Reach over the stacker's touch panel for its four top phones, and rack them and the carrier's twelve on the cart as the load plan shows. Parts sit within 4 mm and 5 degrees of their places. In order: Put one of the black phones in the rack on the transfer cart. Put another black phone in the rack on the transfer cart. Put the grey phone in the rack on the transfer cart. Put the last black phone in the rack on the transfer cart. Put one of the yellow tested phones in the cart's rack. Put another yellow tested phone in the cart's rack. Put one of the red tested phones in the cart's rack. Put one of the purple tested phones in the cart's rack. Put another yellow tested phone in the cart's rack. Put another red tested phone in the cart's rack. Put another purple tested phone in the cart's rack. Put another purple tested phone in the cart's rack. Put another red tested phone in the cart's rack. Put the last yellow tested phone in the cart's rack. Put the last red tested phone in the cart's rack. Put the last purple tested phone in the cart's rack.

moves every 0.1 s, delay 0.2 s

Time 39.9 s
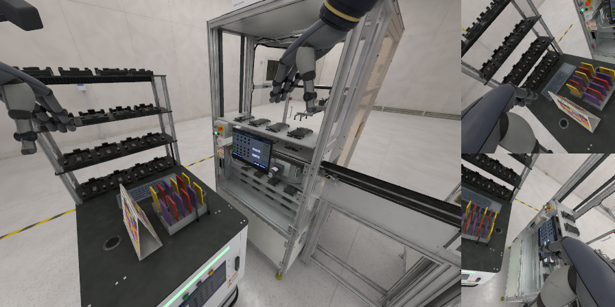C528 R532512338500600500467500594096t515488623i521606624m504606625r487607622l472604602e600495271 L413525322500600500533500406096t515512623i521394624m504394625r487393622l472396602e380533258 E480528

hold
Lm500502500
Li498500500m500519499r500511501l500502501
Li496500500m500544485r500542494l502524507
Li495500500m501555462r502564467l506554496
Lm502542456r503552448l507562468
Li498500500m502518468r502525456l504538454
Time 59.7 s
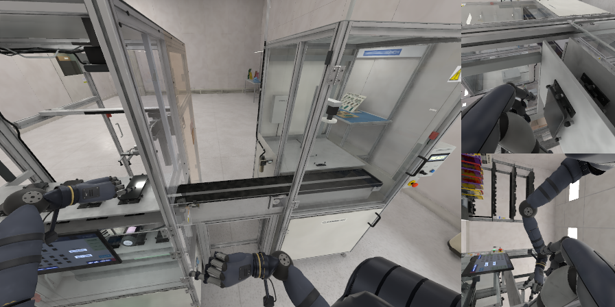C532 R482630307414525544450445433072t515488623i516605624m506544574r490540567l479539560e578630239 L391608361483559579402499479072t515512623i516394624m506457574r490460567l479461559e403608253 E471532

hold
L500500499500500500500
hold
hold
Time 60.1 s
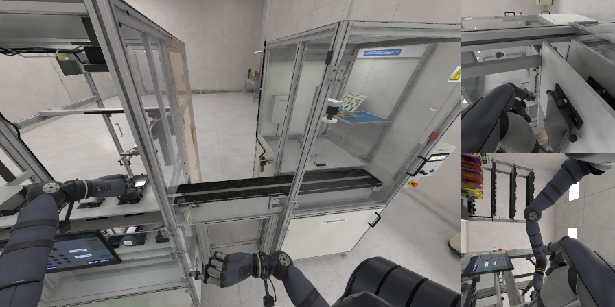C532 R482630307414525544450445433072t515488623i516605624m506544574r490540567l479539560e577631239 L395610367490560579401500488072t515512623i516394624m506457574r490460567l479461559e402601259 E471532

hold
hold
L500505508
L500511515
L500513519
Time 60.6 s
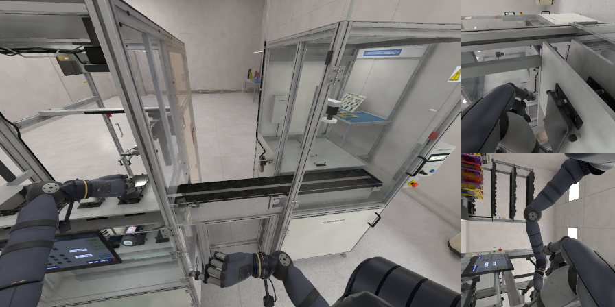C531 R482630307414525544450445433072t515488623i516605624m506544574r490540567l479539560e578631239 L395610367490560579401500487072t515512623i516394624m506457574r490460567l479461559e402601259 E471532

L498513518
L497511516
L497509512
L498505506
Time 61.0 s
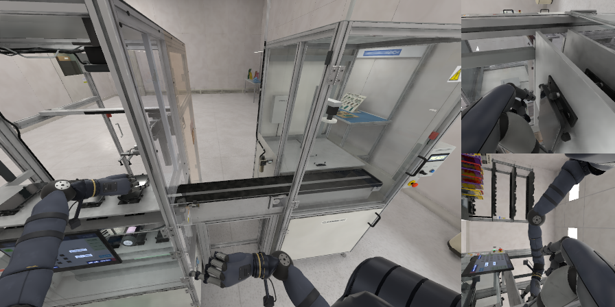C531 R482630307414525544450445433072t515488623i516605624m506544574r490540567l479539560e578631239 L395615374490560579401500488072t515512623i516394624m506457574r490460567l479461559e404597264 E471532

hold
hold
hold
L500500500
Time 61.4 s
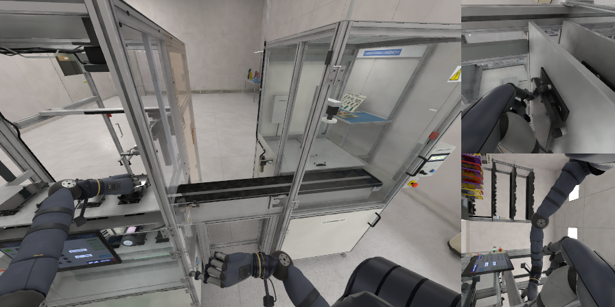C531 R482630307414525544450445433072t515488623i516605624m506544574r490540567l479539560e578631239 L394618377490560579401500488072t515512623i516394624m506457574r490460567l479461559e405593268 E471532

hold
Lt500492501i500508501
Lt500488501i500511501
Lt500488501i500512501
Lt500488500i500513500
Lt500487500i500502500
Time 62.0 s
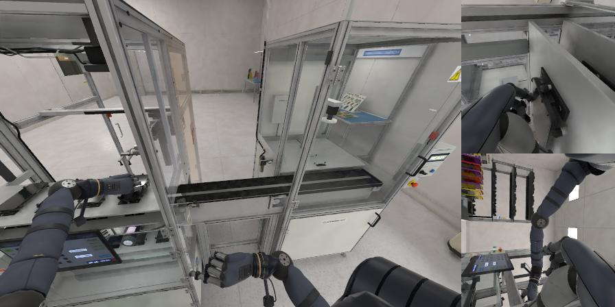C531 R482630307414525544450445433072t515488623i516605624m506544574r490540567l479539560e578631239 L394618377490560579401500487061t515505624i516402625m506457574r490460567l479461559e405593268 E471532

Lt500487500
Lt500495500i500507500
Lt500490500i500521500m500500498r500500497l500499498
Lt501482499i502531499m500500497
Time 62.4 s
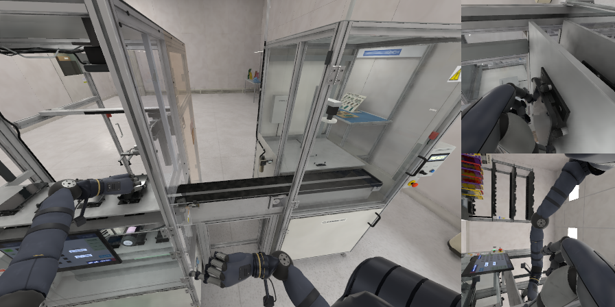C531 R482630307414525544450445433072t515488623i516605624m506544574r490540567l479539560e578631239 L394618377490560579401500487047t515493624i515406625m506457574r490460567l479461559e405593267 E471532

Lt501475498i502529498m500500497r500500497l501500497
Lt501473498i502528498m500500497r500500497l501499498
Lm500500497r500500497l501499498
Lt501473497m500500497r500500497l500500498
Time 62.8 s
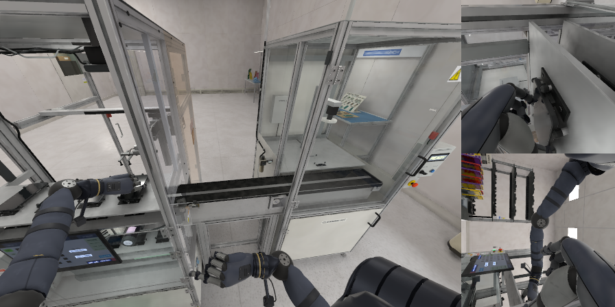C531 R482630307414525544450445433072t515488623i516605624m506544574r490540567l479539560e577631239 L394618377490560579401500487046t515495624i516411625m506456571r490460564l479461557e405593268 E471532

Lm500500497r500500497l500500498
hold
Lm500500497r500499497l500499498
hold
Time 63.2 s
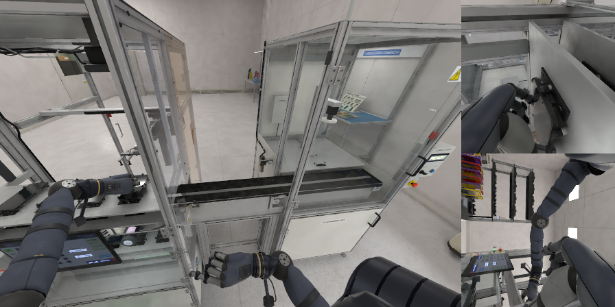C531 R482630307414525544450445433072t515488623i516605624m506544574r490540567l479539560e578631239 L394618377490560579401500487046t515495624i516411625m506456568r490460561l479460554e405593268 E471532

L499500500m500500497r500499498l500499498
hold
L499499500
Lm500499499r500499499l500499499
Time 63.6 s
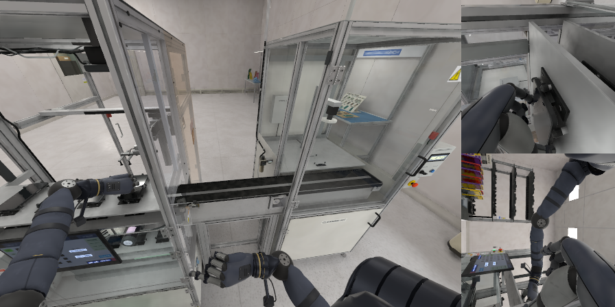C531 R482630307414525544450445433072t515488623i516605624m506544574r490540567l479539560e577631239 L394618377490560579401500488046t515494624i516410625m507456564r490459557l478459552e405593268 E471532

hold
L499498500
L499487500r499499499
L499474499
L499465495502497500500
L500463489503493500500
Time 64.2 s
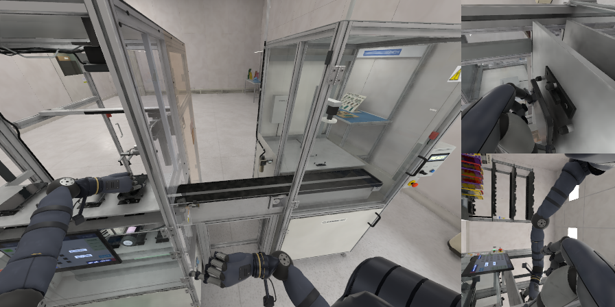C532 R482630307414525544450445433072t515488623i516605624m506544574r490540567l479539560e578631239 L394614377490560579401500488046t516494624i516410625m506455563r490458556l478458551e405592268 E471532

L499461481505489500500e489522476
L499459474508486500500e484524468
L500459471509484499500e486523469
L501459472509484499500
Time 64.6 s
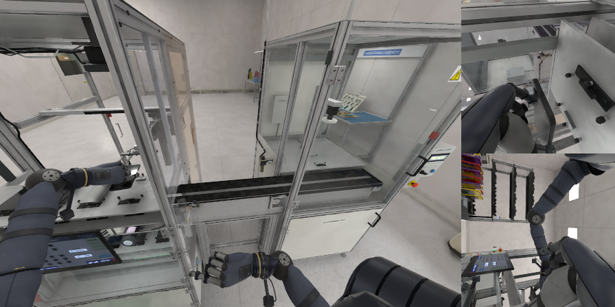C532 R482630307414525544450445433072t515488623i516605624m506544574r490540567l479539560e578631239 L392598371480556580403501475046t516494624i516410625m506455563r490458556l478458551e402596262 E471532

L500459473509484500500
L500459473508483500500
L500459473508483500500
L500459473508484500500e503506496
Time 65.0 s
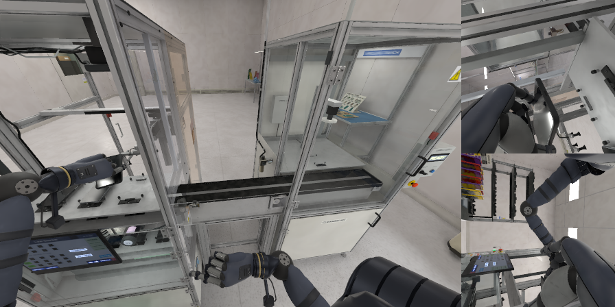C531 R482630307414525544450445433072t515488623i516605624m506544574r490540567l479539560e578631239 L392580360460546580412506453046t516494624i516410625m506455563r490458556l478458551e397605251 E471532

L499459473509484500500e506504501
L499460474508483500500
L499460474508483500500
L499459474508483500500
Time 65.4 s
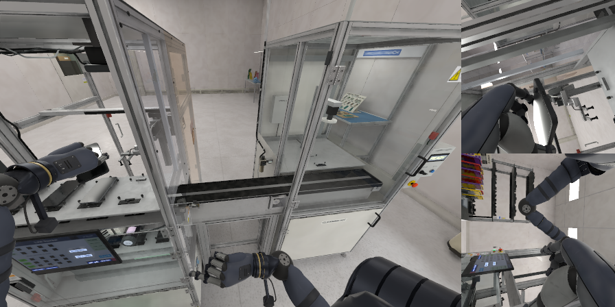C531 R482630307414525544450445433072t515488623i516605624m506544574r490540567l479539560e578631239 L390563348442536573426513434046t516494624i516411625m506455563r490458556l478458551e398607249 E471532

L499460474508483500500
L499459474508483501500e505488518
L499459474508483501500
L499459474508483500500
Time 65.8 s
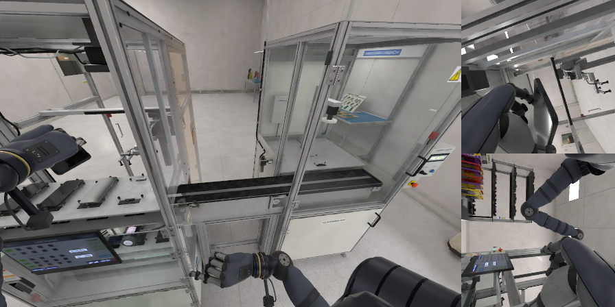C531 R482630307414525544450445433072t515488623i516605624m506544574r490540567l479539560e578631239 L389546336425529560444522420046t516494624i516411625m506455563r490458556l478458551e399604253 E471532

L499459475508483500500
L499460475508483500500e492470514
L498460474508483500500e487465511
L498460474508484500500e491465512
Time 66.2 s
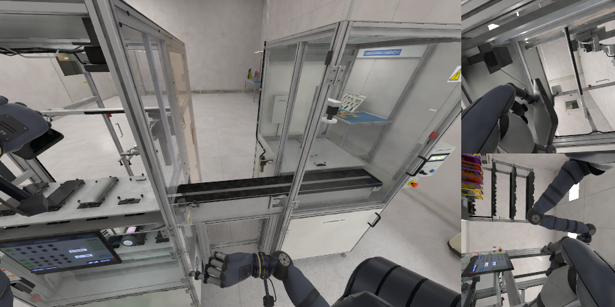C531 R482630307414525544450445433072t515488623i516605624m506544574r490540567l479539560e578631239 L388528324412522543465532412046t516494624i516411625m506455563r490458556l478458551e400596261 E471532

L498465478507486500500
L499472484505489500500
L500484491502493501500
hold
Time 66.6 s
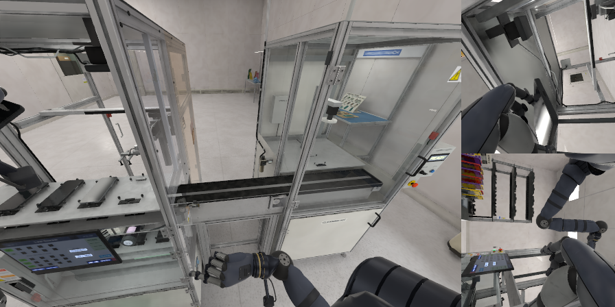C531 R482630307414525544450445433072t515488623i516605624m506544574r490540567l479539560e578631239 L386512314405519524485542411046t516495624i516411625m506455563r490458556l478458551e397582266 E471532

hold
hold
B500500502
B500500508
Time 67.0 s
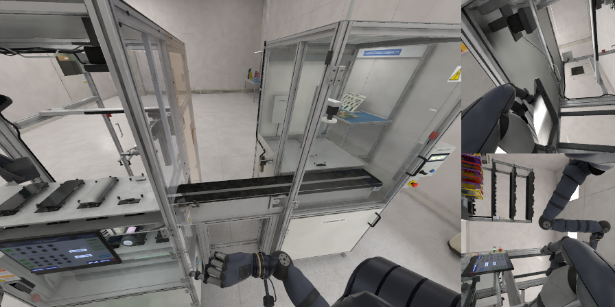C531 R482630307414525544450445433072t515488623i516605624m506544574r490540567l479539560e578631239 L386510312404518521489543410046t516495624i516411625m506455563r490458556l478458551e396578267 E471532

B499500516
B498500525
B498500533
B498500540
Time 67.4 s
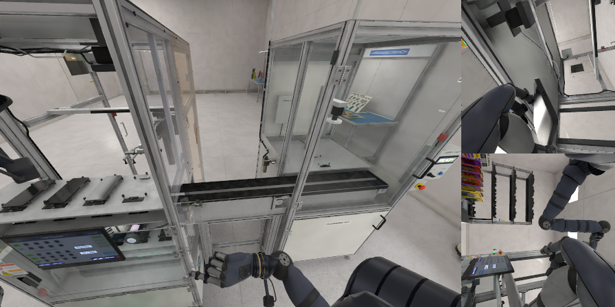C532 R482630307414525544450445433072t515488623i516605624m506544574r490540567l479539560e578630238 L386510312404518521489543410046t516495624i516411625m506455563r490458556l478458551e396578268 E471532

R499500499 L499500498 B498500547
B497500554
L500499499 B496500561
B496500566
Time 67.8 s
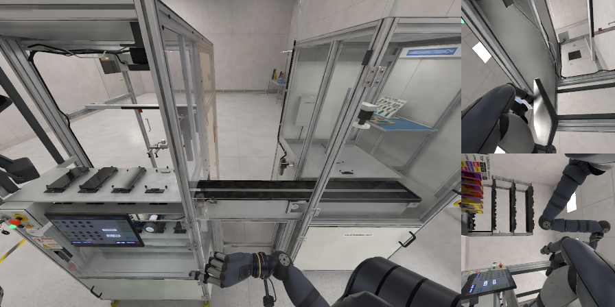C531 R482630307414525544450445433072t515488623i516605624m506544574r490540567l479539560e578631237 L386510312404518521489543410046t516495624i516411625m506455563r490458556l478458551e397579270 E471532

L500499497 B496500571
R499499499 B496500576
B496500579
B495500582
